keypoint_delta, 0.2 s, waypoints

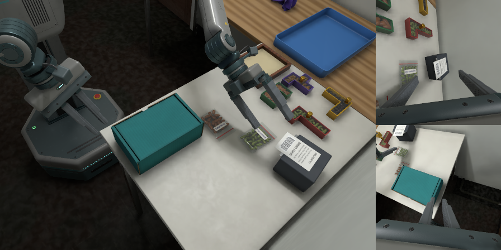R -199 568 387, 39 92 -5, -60 21 -77, 24. L 281 624 460, 62 52 -59, 37 -86 -36, 128. Base. Camera 747, 5 82 57, 100 -6 0

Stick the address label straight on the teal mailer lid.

R523460418409528512406509512 L505505498499496500501499496 B501500500
